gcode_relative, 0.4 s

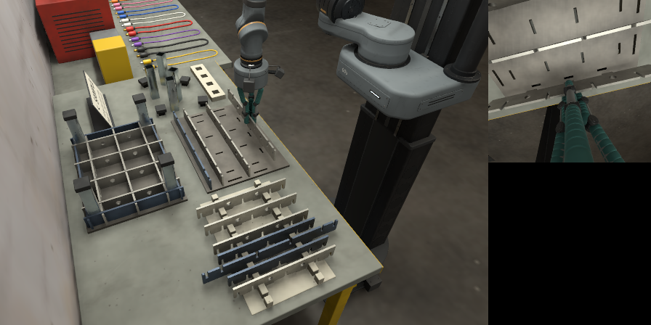R 392 -158 73, 0 0 -100, 49 -87 0, 11. Base. Camera 806 684 783, -30 -65 -70, -91 42 0

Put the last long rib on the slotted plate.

G91 G1 X-0.3 Y-2.0 Z-16.6 A0.2 B0.0 C0.4 S0.4
